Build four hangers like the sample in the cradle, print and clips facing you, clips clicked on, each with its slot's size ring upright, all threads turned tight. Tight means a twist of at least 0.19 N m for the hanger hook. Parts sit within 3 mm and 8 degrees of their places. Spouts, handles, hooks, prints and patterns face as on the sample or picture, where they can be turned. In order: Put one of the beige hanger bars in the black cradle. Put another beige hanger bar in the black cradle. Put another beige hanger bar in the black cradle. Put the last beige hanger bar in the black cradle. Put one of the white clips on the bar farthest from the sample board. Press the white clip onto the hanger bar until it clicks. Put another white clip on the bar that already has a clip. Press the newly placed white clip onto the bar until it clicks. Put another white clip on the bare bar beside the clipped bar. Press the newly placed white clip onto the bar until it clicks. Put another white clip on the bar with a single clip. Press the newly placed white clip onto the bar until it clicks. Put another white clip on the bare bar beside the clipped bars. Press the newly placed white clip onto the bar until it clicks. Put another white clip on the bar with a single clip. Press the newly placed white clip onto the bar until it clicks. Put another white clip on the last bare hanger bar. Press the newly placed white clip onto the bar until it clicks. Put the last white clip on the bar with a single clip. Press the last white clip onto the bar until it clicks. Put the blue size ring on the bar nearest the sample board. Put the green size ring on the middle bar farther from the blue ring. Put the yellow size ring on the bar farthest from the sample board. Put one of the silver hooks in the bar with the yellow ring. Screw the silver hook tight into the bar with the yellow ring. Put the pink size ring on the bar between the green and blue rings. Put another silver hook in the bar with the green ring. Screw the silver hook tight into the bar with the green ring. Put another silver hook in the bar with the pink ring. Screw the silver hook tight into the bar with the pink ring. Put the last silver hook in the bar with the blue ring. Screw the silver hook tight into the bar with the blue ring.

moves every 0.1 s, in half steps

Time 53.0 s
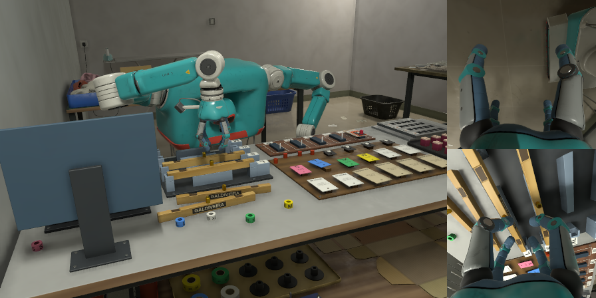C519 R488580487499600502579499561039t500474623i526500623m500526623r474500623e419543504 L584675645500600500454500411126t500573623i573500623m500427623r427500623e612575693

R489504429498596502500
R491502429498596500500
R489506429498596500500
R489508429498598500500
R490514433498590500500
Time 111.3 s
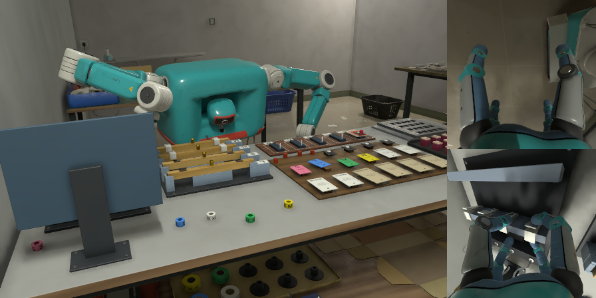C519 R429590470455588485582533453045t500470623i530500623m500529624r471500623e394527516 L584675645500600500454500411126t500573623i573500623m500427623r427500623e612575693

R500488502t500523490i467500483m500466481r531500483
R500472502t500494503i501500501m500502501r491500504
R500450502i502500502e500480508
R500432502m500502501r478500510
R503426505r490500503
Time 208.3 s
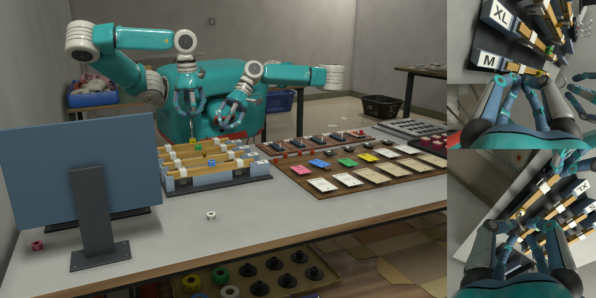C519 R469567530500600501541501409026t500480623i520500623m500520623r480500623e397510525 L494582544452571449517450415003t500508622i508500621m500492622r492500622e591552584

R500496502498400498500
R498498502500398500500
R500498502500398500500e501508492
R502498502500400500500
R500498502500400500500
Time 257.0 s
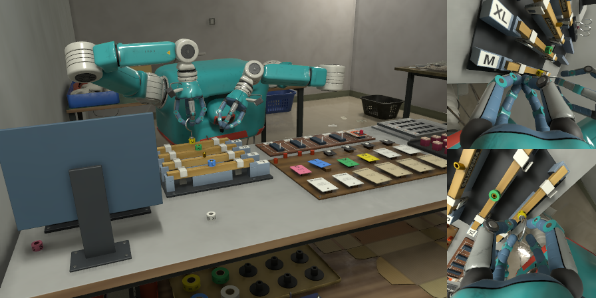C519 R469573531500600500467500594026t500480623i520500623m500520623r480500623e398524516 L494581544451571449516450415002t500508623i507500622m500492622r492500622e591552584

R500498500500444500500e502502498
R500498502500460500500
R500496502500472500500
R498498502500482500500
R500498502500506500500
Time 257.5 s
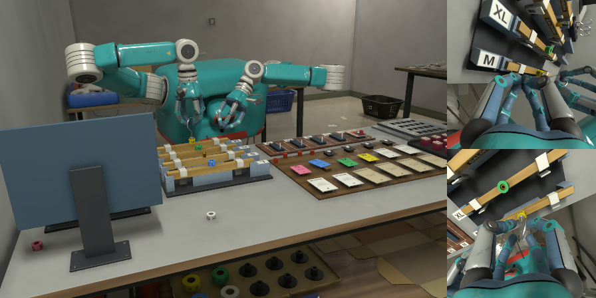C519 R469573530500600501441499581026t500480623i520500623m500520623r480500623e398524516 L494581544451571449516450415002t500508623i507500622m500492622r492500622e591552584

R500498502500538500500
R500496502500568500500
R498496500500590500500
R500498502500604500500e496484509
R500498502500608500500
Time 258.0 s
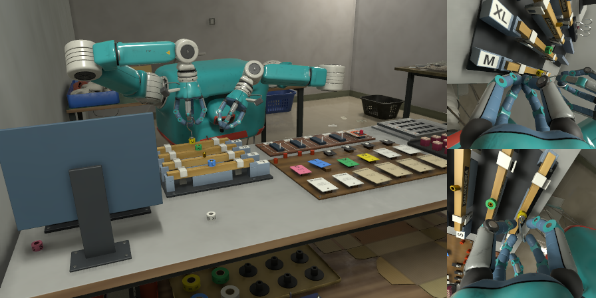C519 R469573531500600501512499599026t500480623i520500623m500520623r480500623e397522517 L494582544451571449516450415002t500508623i507500622m500492622r492500622e591553584

R500496502500608500500
R498498502500608500500
R498498502500610500500e498484510
R500498502500610500500
R500496502500610500500
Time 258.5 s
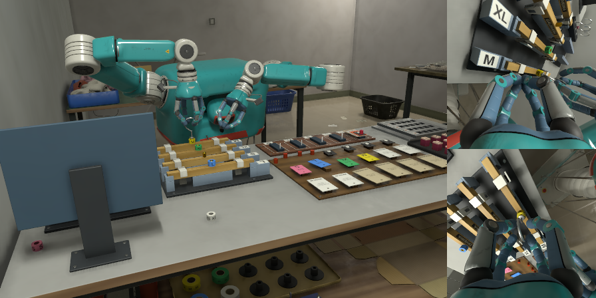C519 R469573531500600500585499553026t500480623i520500623m500520623r480500623e397519519 L494581544451571449516450415002t500508623i507500622m500492622r492500622e591552584

R500498500502610500500
R500498500502610500500e500484510
R500496502500610502500
R500496502500600502500 Lm500504498
R500498502500582500500
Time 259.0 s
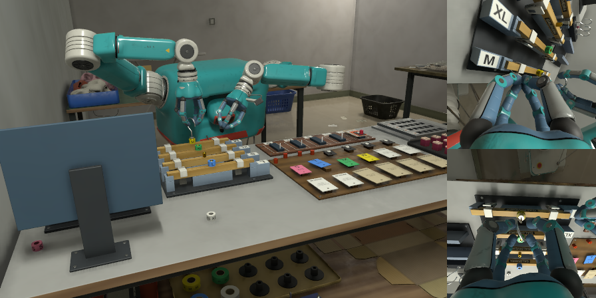C519 R469573531500600501588500453027t500480623i520500623m500520623r480500623e397516521 L494581544451571449516450415002t500508623i507500622m500492622r492500622e591552584

R500500498504556503500t500491500i508500500m500509500r492500500
R503502494508526512500t500482499i515500500m500518500r485500500
R508504491511506516500t500481499m500519499 L493500495
R508506489513500517500t500492500m500509500 L481502480m500505498
R506506489515500517500t500500501m500502500 L469506470
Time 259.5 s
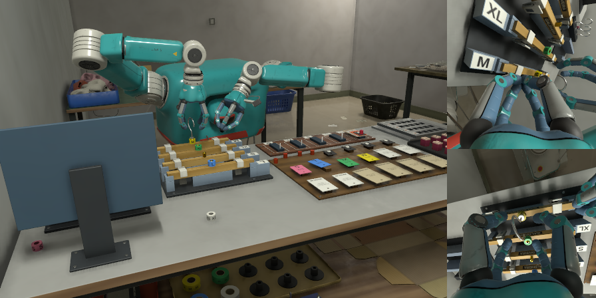C519 R470575529490599508578513438061t500462623i533500623m500537623r467500623e403516518 L492582542451571449516450415002t500508623i507500622m500492622r492500622e589553583

R506506489515500519500e541498487 L467512467
R508506491515500519500t500502500m500498500 L476516475
R508504491513500517500 L488512490
R505504493508498512500 L494506499
hold
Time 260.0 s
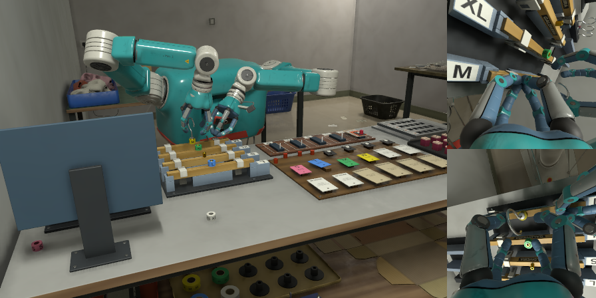C519 R472577526475595520574533441057t500465623i535500623m500535623r465500623e413516515 L487586537451571449516450415001t500508623i508500622m500493622r492500622e584555580

Lr505500498
R500496502500500500500
hold
hold
R504498513 L500508502
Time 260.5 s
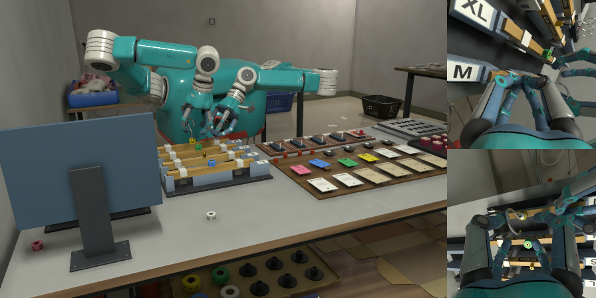C519 R472576526474594521574533442057t500465623i535500623m500535623r465500623e413516515 L487586537451571449516450415001t500508623i508500622m500493622r492500622e584555580

R510498522 L500518502
R522498522 L500524502
R534498516t500501500 L500524502i497500499
R538498501 L502524502502500498500
R538498483t500502500 Lm500502499
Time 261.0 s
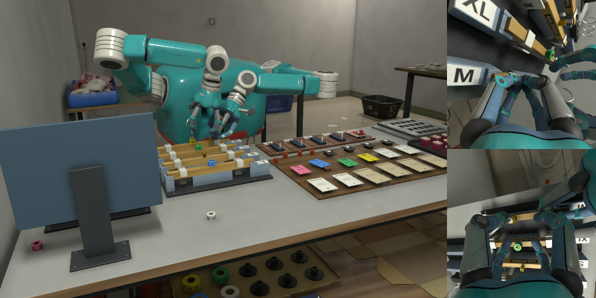C519 R479577529474594520574533442059t500463624i535500623m500535623r465500623e420516514 L487588537451569448517449416000t500508623i506500621m500494621r492500623e584558580

R526498468t500503499 Li499500499
R512498459t500504499 Lr504500498
R491498460t500505499
R478498465t500505499 Lm500501500
R465498479t500505499e467498504 Li499500500
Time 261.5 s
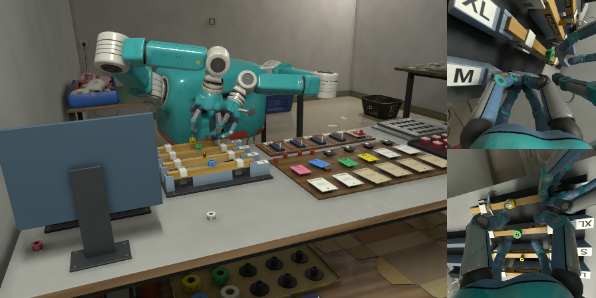C519 R479577521475595521574533441056t500466623i535500623m500535623r465500623e420518513 L487588537451570448517449416000t500508623i506500620m500494621r492500623e584558580

R458498494
R461498513 Li499500500m500499500
R468498529t500498501
R485498538t500496501 Li500500501
R500498541t500495501 Li500500501
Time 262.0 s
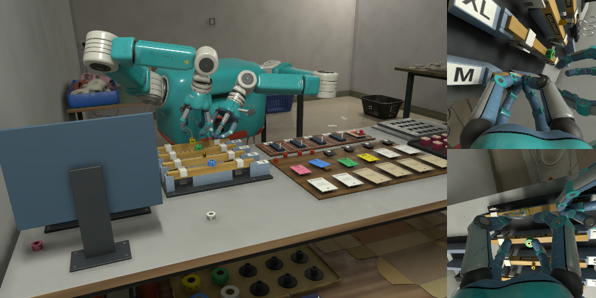C519 R471577526474595520574533441053t500469623i535500623m500535623r465500623e412517514 L487588537451570448517449416000t500507623i506500620m500494620r492500623e584558580

R522498537t500495501
R536498527t500495501 Lt500497499
R541496510
R542496494t500499500
R535498476
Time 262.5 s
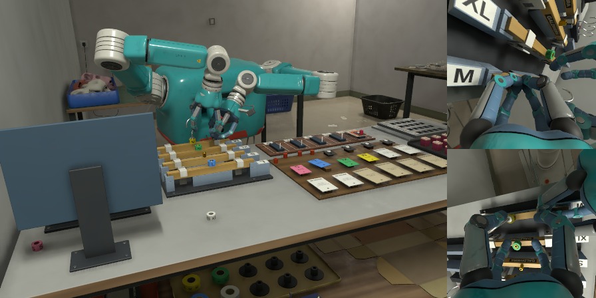C519 R479577529474594520574533442061t500461624i535500623m500535623r465500623e420516514 L487588537451570448517449416000t500508623i506500620m500494620r492500623e584558580

R523500464t500503499e521502498 Lt500497498
R503498460t500505499
R487498461t500506499
R471498470t500507499
R460498484t500506499
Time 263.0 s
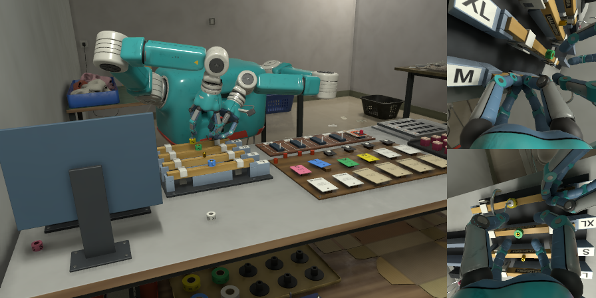C519 R478577521475595521574533441057t500465623i535500623m500535623r465500623e420517513 L487588537451570448517449416000t500508623i506500620m500494620r492500623e584558580

R458498504 Lr504500498
R464498518
R478500532t500498501
R490500541t500496501
R509500538
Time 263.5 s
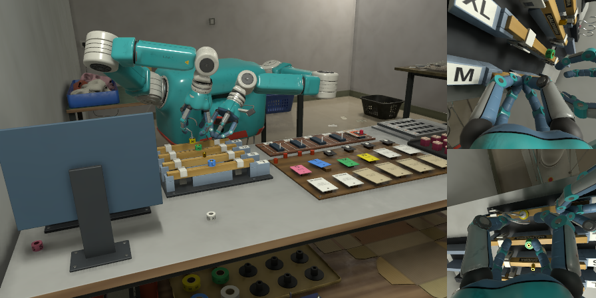C519 R471577527474595520574533442053t500469623i535500623m500535623r465500623e412517514 L487588537451570448516449416000t500508623i506500620m500494620r492500623e584558580

R527498531t500496501
R539498520t500496501
R544498504e543492498
R539498485 Lt500498499
R530498469
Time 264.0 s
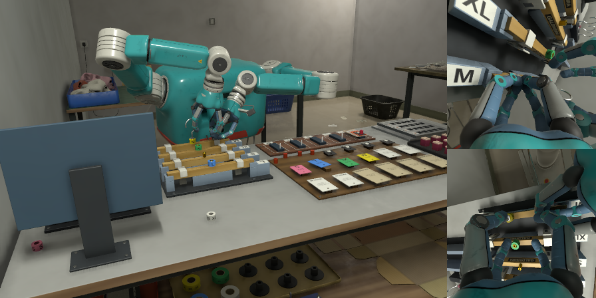C519 R480577528474594520574533442060t500461624i535500623m500535623r465500623e421516514 L487588537451570448517449416000t500508623i506500620m500494620r492500623e584558580

R511498461t500503499
R498498459t500505499
R486498467t500506499
R481494480t500506499i495500500m500496500r504500500
R487470493t500512500i487500500m500488500r512500500
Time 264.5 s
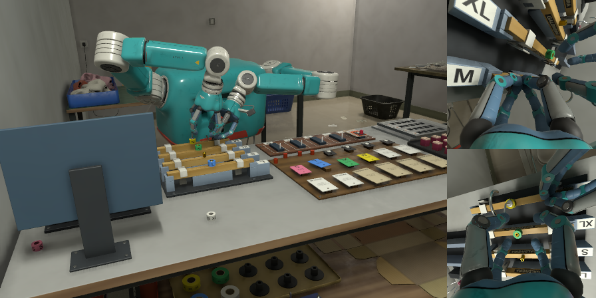C519 R478577521475594521574533441053t500467623i533500623m500533623r467500623e420518513 L487588537451570448517449416000t500508623i506500620m500494620r492500623e584558580

R493448503500494498500t500512500m500488500r512500500 L502518502
R492454513500458490500t500512500m500489500r511500500e486484512 L502506502r503500498
R482478521501420482500t500505499i493500498m500494498r507500498e472492509 L502490502
R477488526502402476500t500503500i496500500m500497500r503500500 L506474509
R476488528503398474500t500504498i494500498m500494498r506500498 L514462515e517468509
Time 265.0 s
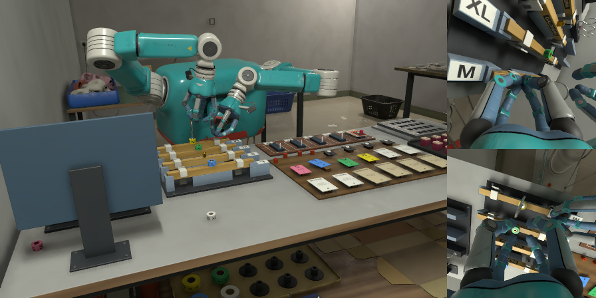C519 R475569525480598508598520493028t500479623i520500623m500521623r480500623e414515515 L488585538451571449516450415002t500508623i508500621m500492621r492500622e584556580

R475488526502398476500t500509496i488500495m500488495r512500495 L522470526e526474515
R475490526502398476500t500502499i497500499m500498499r502500499 L529482532
R477490526502398476500t500504499i494500498m500495498r506500498 L525492529m500502499
R477490524502406476500t500495503i507500503m500506503r494500503 L517494519t500497498
R485494514501440486500e461508511 L508496512
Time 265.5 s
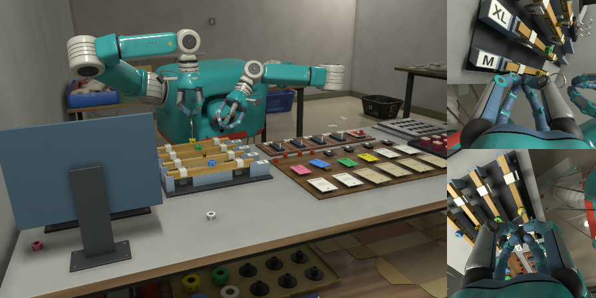C519 R469566531500600501569500572020t500483622i515500621m500516621r485500621e399520517 L494581544452571449516450415002t500508623i508500621m500492621r492500622e591552584

R493496505t500496502
R500498502500496500500r497500501 Lt500497499
hold
Lm500503499
R500502502
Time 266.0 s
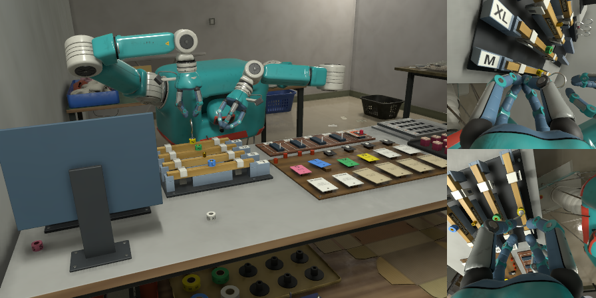C519 R469567531500600500566500575026t500480623i520500623m500519623r481500623e397520518 L494582544451571449516450415002t500508623i508500621m500492621r492500622e591552584

R500528502500498500500
R500552502t500505499i496500500m500497500r504500500 Li498500499
R500544500500520500500t500505499m500496500
R500522500500550500500t500505500i495500500r505500500
R500506502500578500500t500500501i499500500m500499500r501500500 Lt500496498
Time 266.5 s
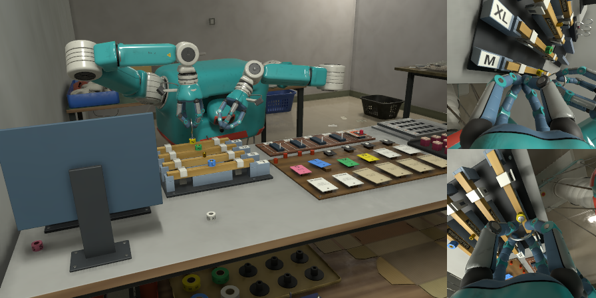C519 R469576531500600501581500558017t500486623i516500623m500516623r485500623e398523517 L494582544451571449516450415002t500508623i508500621m500492622r492500622e591552584

R498500502500594500500t500504498i493500497m500494497r507500497e499486508
R500498502500602500500t500509495i486500493m500487494r514500493
R500498502500604500500t500513493i481500489m500482490r519500489 Lm500503499
R500498502500604500500t500509495i485500491r515500491
R500496502500602500500t500503499i492500496m500494497r508500496e499486508
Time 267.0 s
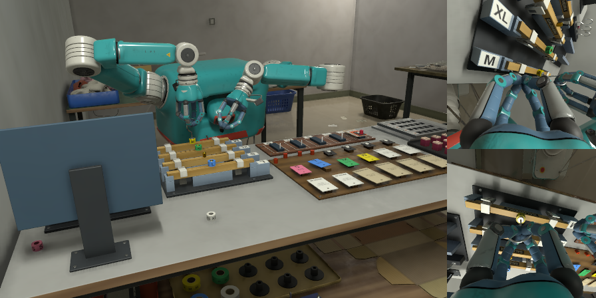C519 R469576531500600500595500470000t500493619i507500619m500506618r493500619e397520518 L494582544451571449516450415002t500507623i508500621m500492622r492500622e591552584

R500496502500586500500t500496503i502500502m500504503r498500502
R498496502500572500500t500494503i505500503m500506504r495500503
R498498500500562500500t500494503i507500504m500506504r493500504
R500498500500554500500i506500503r493500503
R500498502500534500500i506500503r493500503
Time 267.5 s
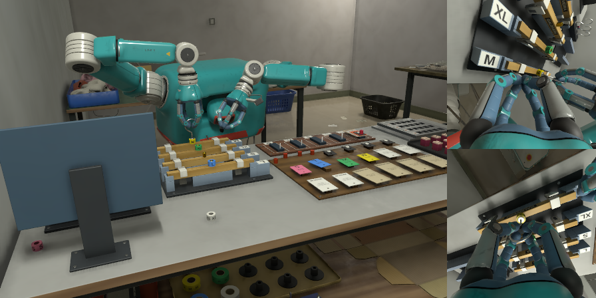C519 R469576531500600500563500422013t500486623i511500622m500513623r489500622e397518519 L494582544451571449516450415002t500507623i508500621m500492622r492500622e591552584

R500498502500514500500i506500503 Lm500504499
Ri507500503r493500503
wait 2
R500498502500504500500i508500503r493500502 Lr504500498
R500498502500508500500
Rr492500502 Li497500499
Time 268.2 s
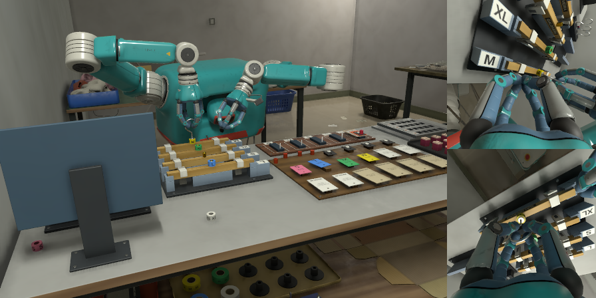C519 R469576531500600500559500419014t500486623i512500623m500513623r488500623e397517519 L494582544451571449516450415001t500507623i508500621m500493622r492500622e591552584

Ri509500503
hold
R498498500 Lm500504498
R498498500500504500500i510500503r492500503
R500498500500508500500
R500498502500510500500
Ri510500503
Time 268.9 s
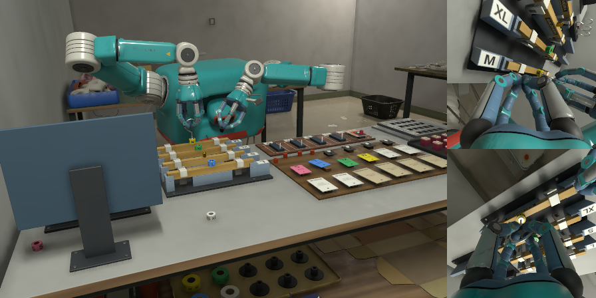C519 R469576531500600501557501418014t500486623i512500623m500513623r487500623e397517519 L494582544451571449516450415001t500507623i508500622m500493622r492500622e591552584

Rr491500503
Ri511500503
hold
R500498500500500500500t500496500i516500503m500505500r486500502 L502496502
R500498500500464500500t500494500i519500503m500507500r483500502e500498502 L506484509
R500496500498430500500i520500503r482500502 L515468517r505500498
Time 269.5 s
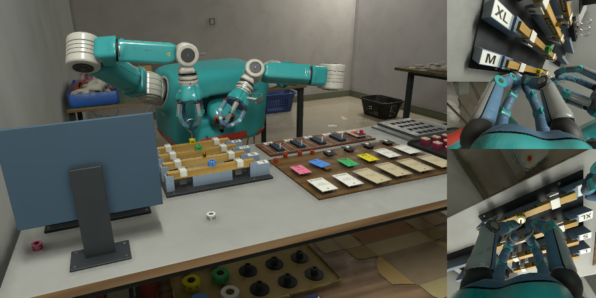C519 R469576531500600501571501430023t500482623i523500624m500517623r478500624e397517519 L495580545451571449516450415001t500507623i508500622m500493622r492500622e592552585

R500494502498432498500i516500502r485500502 L525448527
R498488502500454500500i498500499r501500500 L532436536
R498472502500478500500i491500498r508500499 L535432539
R500452502500492500500t500494500i496500498m500506500r503500498 L533434539
R497436504t500490500i503500499m500510500r496500499 L527444531
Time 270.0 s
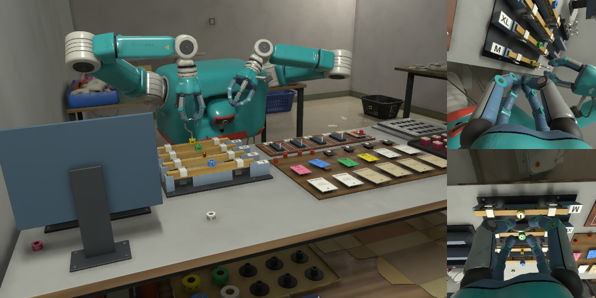C519 R469569531500600501589500454032t500477623i525500623m500522623r476500623e397517520 L504564554451571449516450415001t500507623i508500622m500493622r492500623e599542592

R491426504 L520458524
R476414508495498503500 L512474514
R458412506493494507500e481476527 L505486507e506486511
R442432475490490510500e467490524 L502494502e503490505
R430460438489488514500e460510517
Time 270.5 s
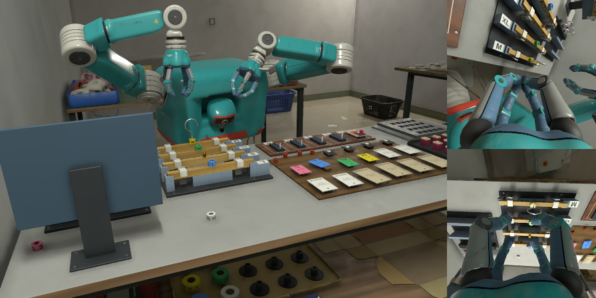C519 R459549528495600494591502459046t500470623i529500623m500530623r470500623e392512525 L506559557451571449516450415001t500507623i508500622m500493622r492500623e602538596

R429492409489488516500e462524509
R436516396487488516500
R439526391487488516500
R439528393487486516500
R439528391487486516500 Li496500499
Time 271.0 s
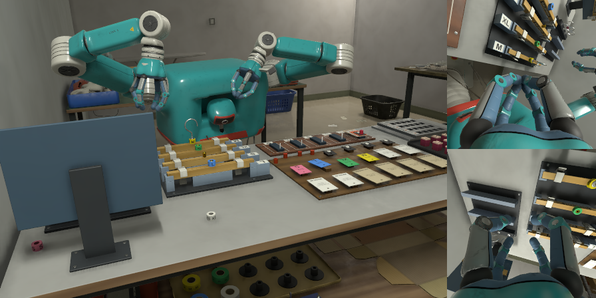C519 R441554499482597483594512469046t500470623i529500623m500530623r470500623e383520527 L506559557451571449516450415001t500507623i508500622m500493622r492500623e602538596

R441526391487488516500
R441526391487488516500
R439528391489486516500
R439528391489486516500e499512494
R439528389488488518500e506508491
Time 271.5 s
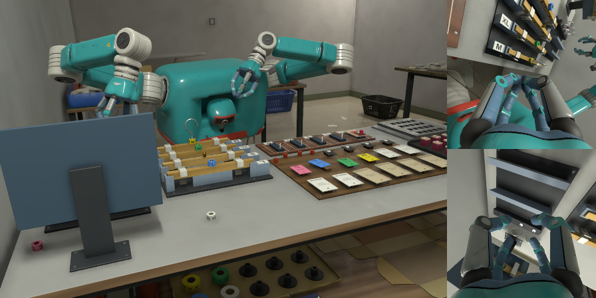C519 R425562469471591472595523478046t500470623i529500623m500530623r470500623e381525525 L506559557451571449516450415001t500507623i507500622m500493623r492500623e602538596

R441526391488488518500
R443528392488486518500
R441528389488486518500 Lr505500498
R441526389488488518500
R441526389488488518500 Li497500498
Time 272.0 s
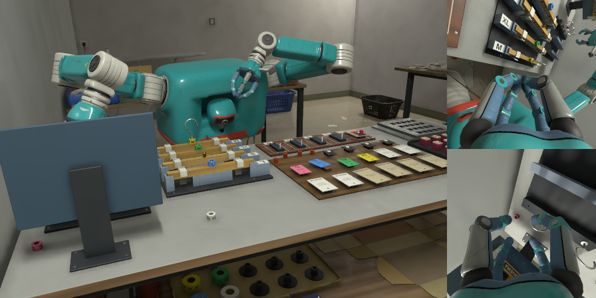C519 R408570440460583461591538486046t500470623i529500623m500530623r470500623e386529520 L506559557451571449516450415001t500507623i507500622m500493623r492500623e602538596

R447530390491490517500
R463544395493492513500
R481560405494494509500e569536458
R508574434
R529576463
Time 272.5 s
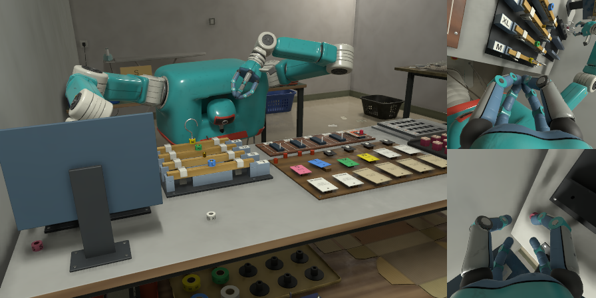C519 R403585417455577456588545489046t500470623i529500623m500530623r470500623e400538510 L506559557451571449516450415001t500507623i507500622m500493623r492500623e602538596

R526562480
R510544488
R501522494498498500500
R498506498
R500498500
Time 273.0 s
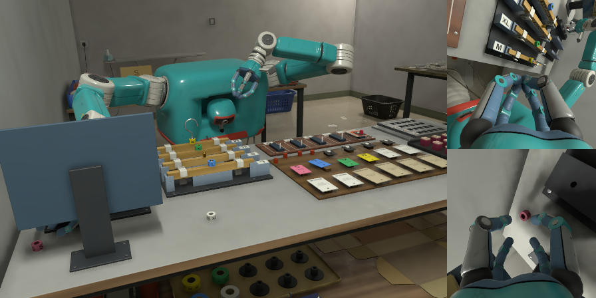C519 R405594414455577455589545489046t500470623i529500623m500530623r470500623e405544507 L506559557451571449516450415001t500507623i507500622m500493623r492500623e602538596

hold
hold
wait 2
R485500495
R470502488
R464512483
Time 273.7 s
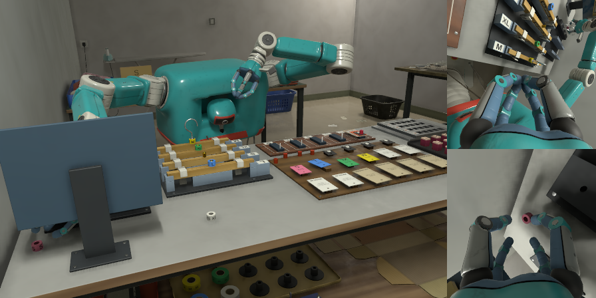C519 R402595413455577455588545489046t500470623i529500623m500530623r470500623e405545507 L506559557451571449516450415001t500507623i507500622m500493623r492500623e602538596

R471520482
R480522488
R487518493t500504500i496500500m500496500r505500500
R494510499t500505500i495500500m500495500r506500500
R498502500t500505500i495500500m500495500r506500500
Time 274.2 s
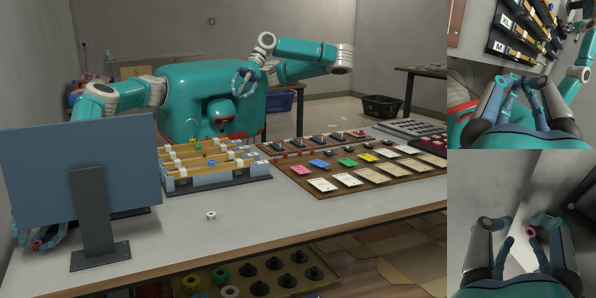C519 R397600410455577455589545489043t500472623i528500623m500528623r472500623e408551505 L506559557451571449516450415001t500507623i507500622m500493623r492500623e602538596

Rt500505500i495500500m500495500r506500500
Rt500505500i495500500m500495500
Rt500508497i487500495m500488495r513500495
Rt500502500i498500500m500498500r501500500
hold
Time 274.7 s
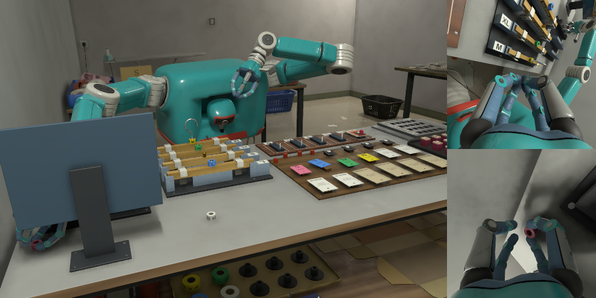C519 R397600410455577455589545489026t500481622i520500622m500520622r483500622e408551505 L506559557451571449516450415001t500507623i507500622m500493623r492500623e602538596

R502494502m500500501
R505484507
R508466514r499500500
R513440527m500498500
R519418538500496498500
